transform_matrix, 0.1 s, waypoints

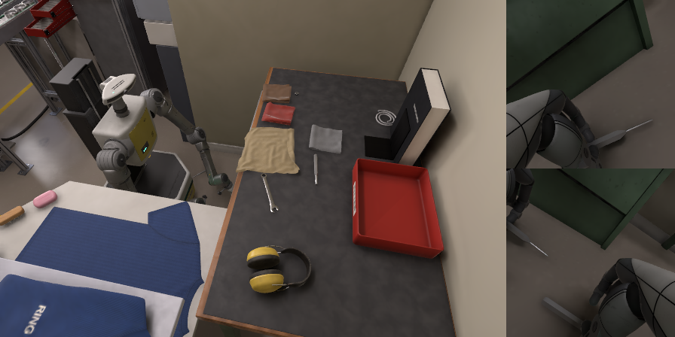R 494 -114 39, 1 3 -100, 98 -19 0, 12, tips 16 31 122, 18 71 124, 7 47 80, -11 44 71. L 593 82 34, 0 -2 -100, -100 0 0, 0, tips 18 -39 123, 19 -61 124, 7 -48 68, -11 -47 60. Base. Camera 924 -1001 1820, -12 61 -78, 98 18 -1
right matrix: 0.187 0.982 0.006 0.494 0.982 -0.187 0.033 -0.114 0.033 -0.001 -0.999 0.039; gripper: 0.012; thumb: 0.016 0.031 0.122; index: 0.018 0.071 0.124; middle: 0.007 0.047 0.080; ring: -0.011 0.044 0.071
left matrix: 0.000 -1.000 0.001 0.593 -1.000 0.000 -0.023 0.082 0.023 -0.001 -1.000 0.034; gripper: 0.000; thumb: 0.018 -0.039 0.123; index: 0.019 -0.061 0.124; middle: 0.007 -0.048 0.068; ring: -0.011 -0.047 0.060
base: 0.000 0.000 0.000

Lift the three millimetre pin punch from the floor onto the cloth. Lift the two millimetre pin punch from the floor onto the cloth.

right matrix: 0.186 0.983 0.004 0.496 0.982 -0.186 0.033 -0.102 0.033 -0.002 -0.999 0.033; gripper: 0.013; middle: 0.006 0.048 0.079
left matrix: 0.012 -1.000 0.001 0.591 -0.999 -0.012 -0.030 0.092 0.030 -0.001 -1.000 0.025; thumb: 0.017 -0.048 0.119; index: 0.020 -0.053 0.121; middle: 0.007 -0.048 0.069; ring: -0.011 -0.047 0.061
base: -0.001 0.001 0.000
